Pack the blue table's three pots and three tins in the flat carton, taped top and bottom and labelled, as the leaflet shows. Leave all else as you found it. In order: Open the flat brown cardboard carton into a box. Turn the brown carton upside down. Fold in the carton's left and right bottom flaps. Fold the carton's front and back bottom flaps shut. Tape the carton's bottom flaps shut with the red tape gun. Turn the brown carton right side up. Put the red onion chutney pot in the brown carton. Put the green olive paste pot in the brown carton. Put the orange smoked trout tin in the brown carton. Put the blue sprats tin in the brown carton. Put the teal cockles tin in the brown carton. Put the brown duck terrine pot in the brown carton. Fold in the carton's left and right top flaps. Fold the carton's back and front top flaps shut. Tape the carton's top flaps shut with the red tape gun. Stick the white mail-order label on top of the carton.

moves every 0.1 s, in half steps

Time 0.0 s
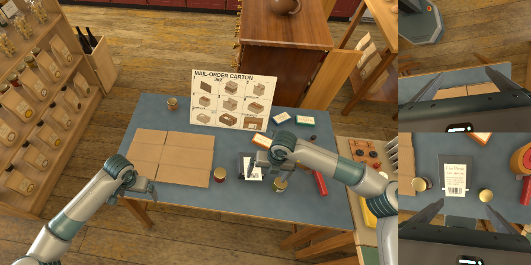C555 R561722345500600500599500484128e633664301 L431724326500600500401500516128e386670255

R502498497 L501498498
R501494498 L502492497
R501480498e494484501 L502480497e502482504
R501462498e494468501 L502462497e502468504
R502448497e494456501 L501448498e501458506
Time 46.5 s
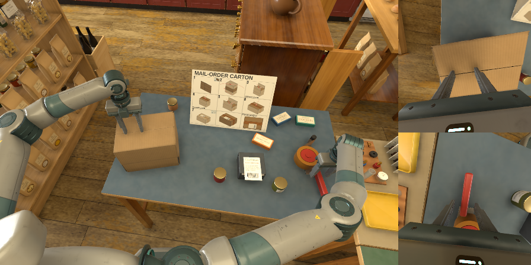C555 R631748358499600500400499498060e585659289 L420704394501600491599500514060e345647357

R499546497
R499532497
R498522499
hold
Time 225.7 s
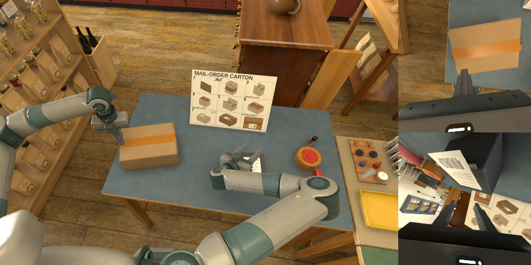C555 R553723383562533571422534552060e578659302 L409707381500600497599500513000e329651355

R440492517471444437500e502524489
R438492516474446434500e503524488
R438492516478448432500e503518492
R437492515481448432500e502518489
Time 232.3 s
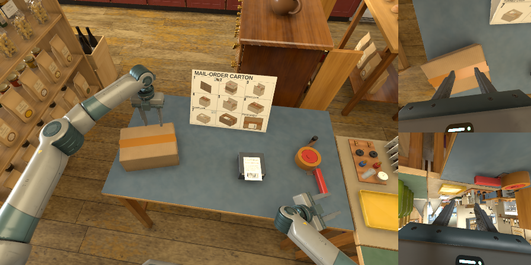C555 R624722318586541530477479595060e596657227 L440708406500600491600500495060e382649349

R522502479553558529500
R522502479554560527500
R522502479555562525500
R522502479555562523500
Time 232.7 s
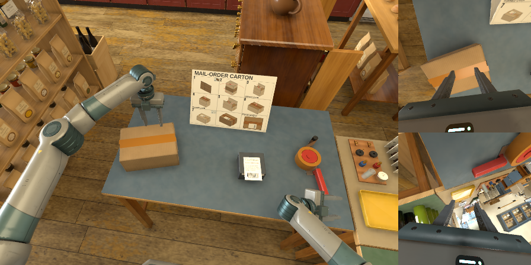C555 R628723314587548512518447583060e596657231 L440708406500600491600500495060e382649349

R520502482554562520500
R518502481554562517500
R518502481553562514500
R518502481554564513500e498498525
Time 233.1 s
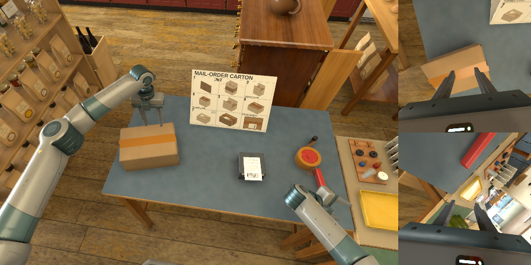C555 R632724311583556497551428547060e596658235 L440708406500600491600500495060e382649349

R518502481555566511500
R517502482555566511500
R516502484552566509500
R516504484552566506500
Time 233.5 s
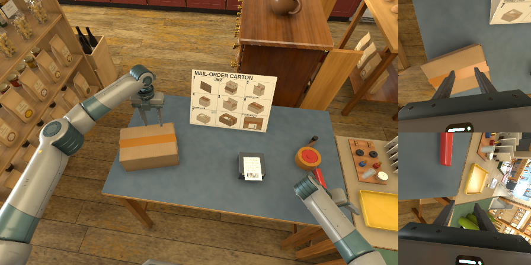C555 R635725308575564484565424496060e596657237 L440708406500600491600500495060e382649349

R516504484550566505500
R516504484551568503500
R516502484551570503500
R515502486551572503500
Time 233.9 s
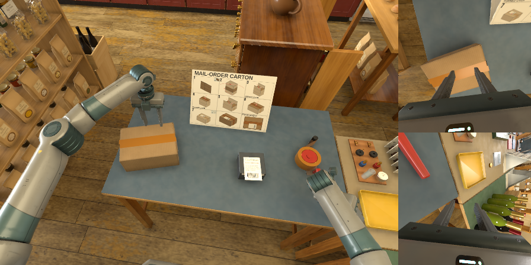C555 R639727306564572475553435446060e595658239 L440708406500600491600500495060e382649349

R513502485549574502500e498498513
R513504485548572501500e499494512
R513502487543570500500e498496506
R513502487542570499500
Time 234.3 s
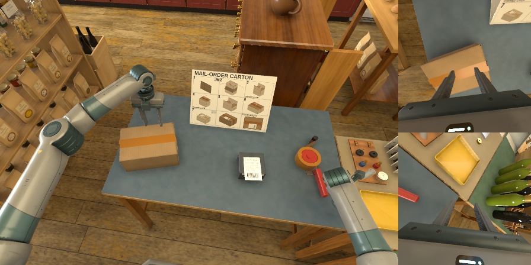C555 R642728303551581471520456412060e595657239 L440709406500600491600500495060e382649349

R513502487542572499500
R513504487542576499500
R515502488540578501500
R514502490539576503500
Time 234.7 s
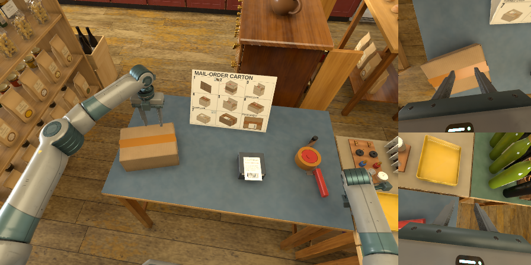C555 R645729301537588471475480405060e595658239 L440708406500600491600500495060e382649349

R513502492536574500500
R511502491533574501500
R511502491533576501500
R513502492534580504500
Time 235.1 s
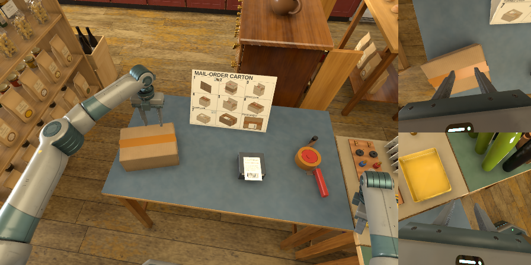C555 R647730300524594476433498426060e595658238 L440708406500600491600500495060e382649349

R514502493533582505500e499494504
R514502493532582507500e499496504
R514500493530582506500
R514500493529580507500
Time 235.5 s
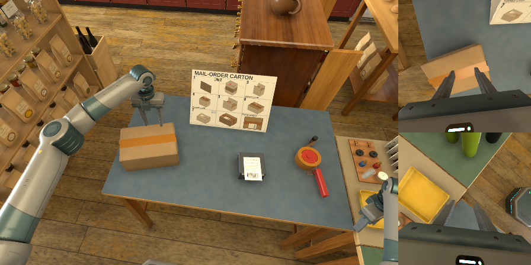C555 R650731299510599486405506470060e596657237 L440708406500600491600500495060e382649349

R513500495526578508500
R512500493522570510500
R511500495519560508500
R508498496513542506500
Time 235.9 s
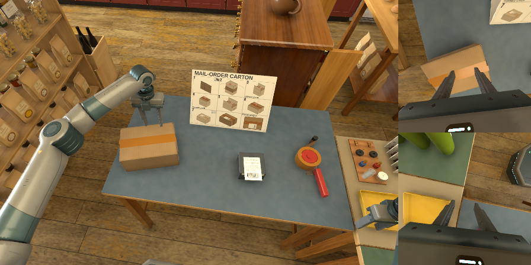C555 R653732298501600498401501513060e596658236 L440708406500600491600500495060e382649349

R502496497508522503500
hold
hold
hold
hold
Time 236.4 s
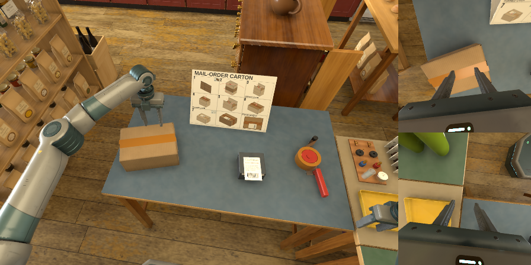C555 R653731298500600500402500519060e596658235 L440708406500600491600500495060e382649349

B501500501
B507502511
B518504528
B528507544
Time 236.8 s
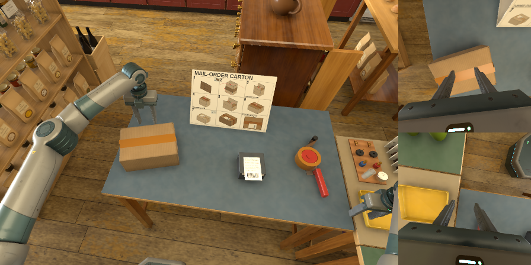C555 R648731315500600501401500513060e595658245 L429707411500600492600500500060e377649351

R492498512 B534509552
B533509551
B526507541
B514504523
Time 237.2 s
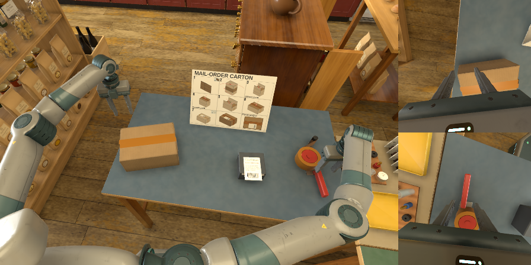C555 R631732358500600499400500500060e587658283 L401710425502600491599500513060e355649356

hold
hold
hold
hold
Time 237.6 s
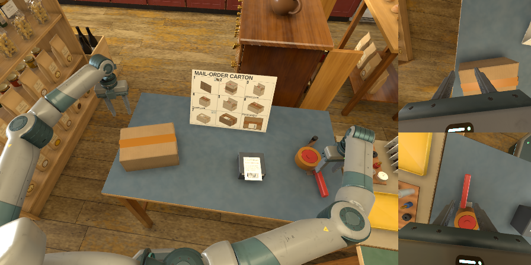C555 R631731357500600500400500499060e586658285 L400707422501600492599500514060e354649356

hold
hold
hold
hold
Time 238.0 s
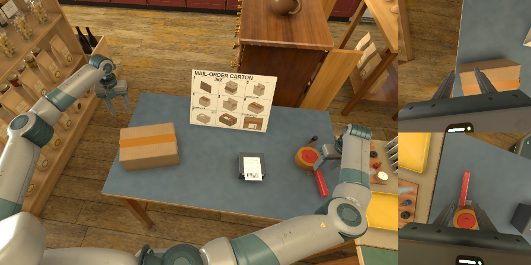C555 R630731360500600500400500499060e586658286 L399709424501600491599500515060e354649356

hold
hold
hold
R497498498
